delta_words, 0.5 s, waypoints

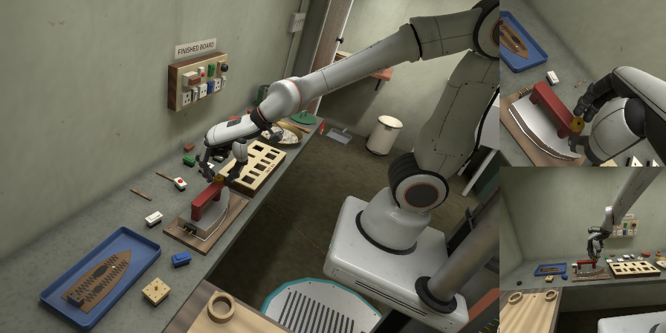R 4 503 671, 0 100 1, -99 0 11, 33, tips 21 39 176, 34 94 178, 9 94 178, -14 58 93, -30 57 83. Camera 642, 10 56 82, 99 -17 0

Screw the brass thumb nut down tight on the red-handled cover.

R left 1 ccw 7 open 1t499500500i500500500m500500500r500500501l500499502
